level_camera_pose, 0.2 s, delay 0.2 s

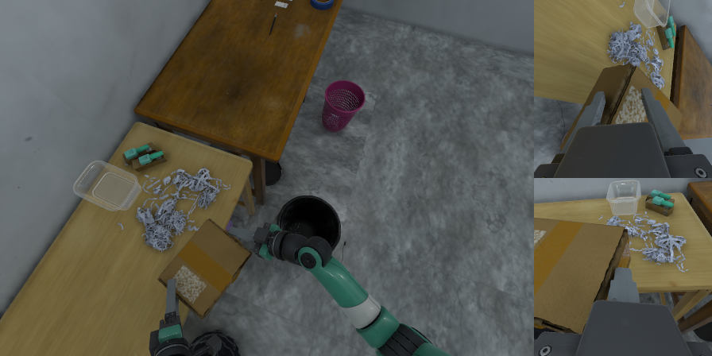R -93 676 101, -82 50 27, 39 15 91, 0. L -233 655 -53, -33 66 67, 2 -71 71, 49. Base. Head -24 69. Camera 1587, 0 93 36, 100 0 0
R477669275418550527539515591000 L442664237467566567502429571049 B500500500 E500500

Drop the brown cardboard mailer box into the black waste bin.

R476669274417550525538517591000 L443663238469565569501427569048 B493487483
